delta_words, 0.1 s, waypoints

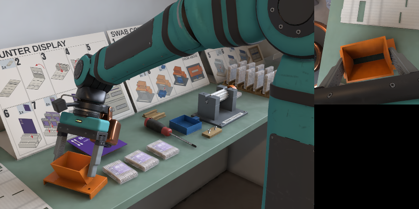R -192 452 701, -20 87 -45, -91 0 42, 88. Camera 500, 0 39 92, 100 0 0

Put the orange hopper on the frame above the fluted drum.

R up 1 close 28
